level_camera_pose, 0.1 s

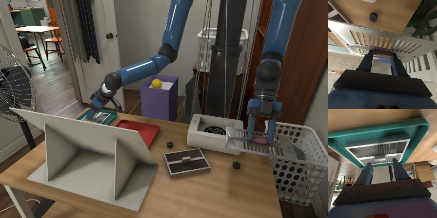R -339 499 838, -57 81 16, -23 2 -97, 56. L 313 410 532, -17 81 -56, 96 0 -29, 49. Base. Camera 562, 0 49 87, 100 0 0
R415625459443581516477502403056 L578602383483581444596500471049 B500500500

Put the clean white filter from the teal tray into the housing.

R412625461441579518472501404056 L578602383483581444596500471040
